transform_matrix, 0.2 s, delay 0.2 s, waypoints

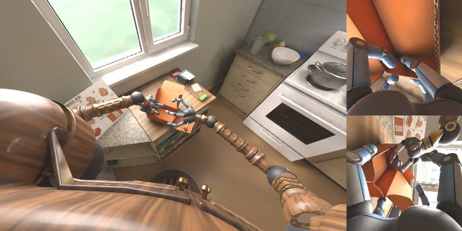R 561 175 132, 10 99 -11, 71 1 70, 150, tips 0 -100 178, 72 0 179, 0 69 179, -106 6 177. L 602 343 38, 44 -7 -90, -85 -36 -39, 15, tips 0 0 179, 34 0 132, 0 -34 132, -33 1 132. Base. Camera 103 23 816, 52 16 -84, 30 -96 0
right matrix: -0.697 0.710 0.102 0.561 0.151 0.005 0.989 0.175 0.701 0.705 -0.111 0.132; gripper: 0.150; thumb: 0.000 -0.100 0.178; index: 0.072 0.000 0.179; middle: 0.000 0.069 0.179; ring: -0.106 0.006 0.177
left matrix: 0.293 -0.850 0.437 0.602 -0.932 -0.355 -0.066 0.343 0.212 -0.388 -0.897 0.038; gripper: 0.015; thumb: 0.000 0.000 0.179; index: 0.034 0.000 0.132; middle: 0.000 -0.034 0.132; ring: -0.033 0.001 0.132
base: 0.000 0.000 0.000

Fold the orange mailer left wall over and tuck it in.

right matrix: -0.697 0.710 0.103 0.560 0.136 -0.010 0.991 0.176 0.704 0.704 -0.090 0.131; gripper: 0.146; thumb: 0.000 -0.096 0.179; middle: 0.001 0.069 0.179; ring: -0.098 0.001 0.179
left matrix: 0.248 -0.874 0.418 0.601 -0.919 -0.348 -0.183 0.339 0.306 -0.339 -0.890 0.041; gripper: 0.013; thumb: 0.000 -0.002 0.177; middle: 0.000 -0.034 0.133; ring: -0.031 0.000 0.130
base: 0.000 0.000 -0.001
